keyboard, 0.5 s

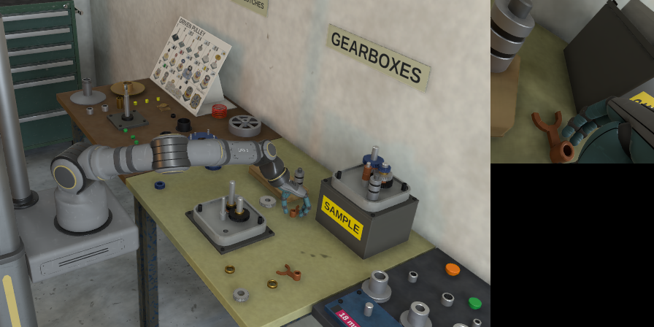R 200 930 1312, 0 100 0, 99 0 -14, 30, tips 12 18 105, 20 61 105, 5 61 106. Base. Camera 947, 3 51 86, 100 -6 0

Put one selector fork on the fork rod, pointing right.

> r1 x12 thumb 0 6 0 index 0 -6 0 middle 0 -6 0
